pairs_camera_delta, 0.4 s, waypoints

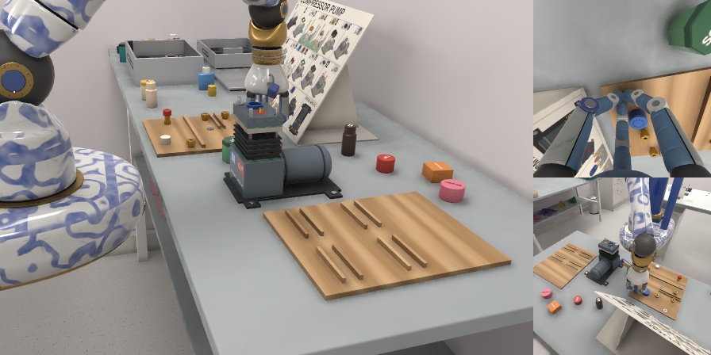R -2 -91 1160, -2 92 40, -92 -17 34, 0, tips 0 -6 147, 7 5 147, -8 5 148. Base. Camera 406, 3 -92 -40

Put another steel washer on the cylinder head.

position x=+2 y=-31 z=-15 grip=-1 thumb thumb_x=+0 thumb_y=+11 thumb_z=-6 index index_x=-13 index_y=-8 index_z=-8 middle middle_x=+13 middle_y=-8 middle_z=-8 | base forward=+0 left=+0 turn_left=+0.0
